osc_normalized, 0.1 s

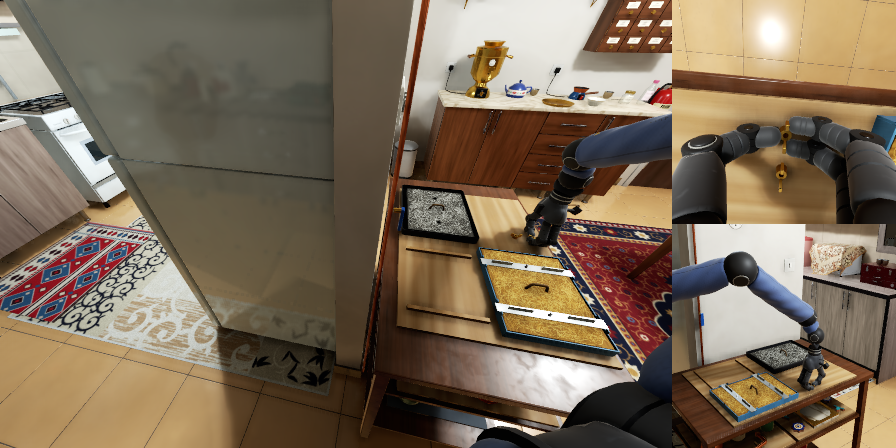R 635 -886 13, 0 1 -100, -92 39 1, 5, tips 0 -15 157, 15 13 159, -15 12 159. Base. Camera 137 -27 655, 75 -16 -64, -22 -98 -1

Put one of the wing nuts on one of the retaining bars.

[0.001, -0.001, 0.042, 0.000, 0.000, 0.000, 1.00, 0.000, 0.000, 0.000, 0.000, 0.000, 0.000, 0.000, 0.000, 0.000, 0.000, 0.000, 0.000]
